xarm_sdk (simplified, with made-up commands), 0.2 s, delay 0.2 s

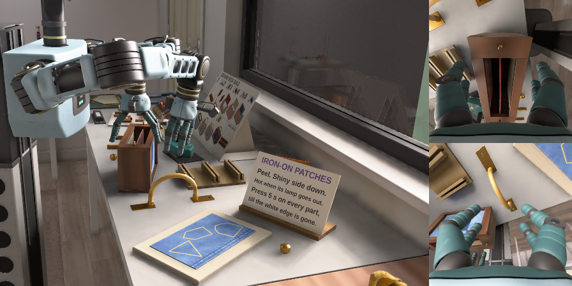R 396 -110 178, -18 4 -98, -17 -99 -1, 66, tips 19 -40 132, 19 42 131, -19 43 132, -19 -43 132. L 270 6 157, 0 2 -100, -100 1 0, 112, tips 19 67 131, 19 -66 131, -19 -66 131, -19 66 132. Base. Camera 454 -1376 603, 3 95 -32, 100 -2 3
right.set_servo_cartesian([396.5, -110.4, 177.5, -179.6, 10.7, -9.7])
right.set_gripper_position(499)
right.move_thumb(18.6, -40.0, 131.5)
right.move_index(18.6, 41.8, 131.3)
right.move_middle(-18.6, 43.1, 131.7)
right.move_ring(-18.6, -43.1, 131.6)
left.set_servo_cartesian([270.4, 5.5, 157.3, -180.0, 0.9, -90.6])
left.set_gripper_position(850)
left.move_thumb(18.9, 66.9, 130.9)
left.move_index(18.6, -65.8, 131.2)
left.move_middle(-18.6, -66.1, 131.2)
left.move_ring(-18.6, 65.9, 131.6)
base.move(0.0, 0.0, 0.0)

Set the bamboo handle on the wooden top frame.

right.set_servo_cartesian([387.0, -112.9, 131.6, -179.9, 0.6, 18.4])
right.set_gripper_position(275)
right.move_thumb(18.6, -28.3, 131.5)
right.move_index(18.6, 24.4, 131.4)
right.move_middle(-18.6, 25.4, 131.7)
right.move_ring(-18.6, -24.8, 131.7)
left.set_servo_cartesian([297.2, 48.4, 197.8, -180.2, 5.5, -64.9])
left.move_thumb(18.9, 65.9, 130.9)
left.move_index(18.6, -66.4, 131.2)
left.move_middle(-18.6, -66.2, 131.3)
left.move_ring(-18.6, 67.0, 131.5)
